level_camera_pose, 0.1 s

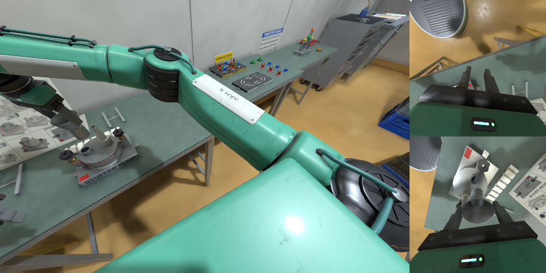R -441 301 321, 4 99 15, -98 0 22, 73. L -455 366 57, 0 100 0, -99 0 -12, 32. Base. Camera 527, 0 77 64, 100 0 0
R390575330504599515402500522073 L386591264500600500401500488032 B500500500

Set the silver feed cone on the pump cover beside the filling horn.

R388581323504599515403500522063
